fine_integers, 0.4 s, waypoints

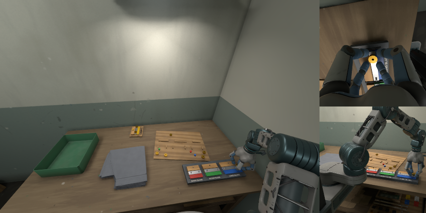R 370 -426 59, 0 0 -100, -60 80 0, 34, tips 0 -26 157, 27 0 157, 0 27 157, -26 0 158. Base. Camera 29 152 772, 85 -10 -52, -12 -99 0
36990,-42572,5928,-9964,29752,37,3408,0,-2646,15741,2684,0,15736,0,2662,15748,-2619,0,15762,0,0,0

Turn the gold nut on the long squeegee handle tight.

36982,-42545,5952,-9334,29948,29,2383,0,-2146,15741,2184,0,15736,0,2162,15748,-2119,0,15762,1,-1,5
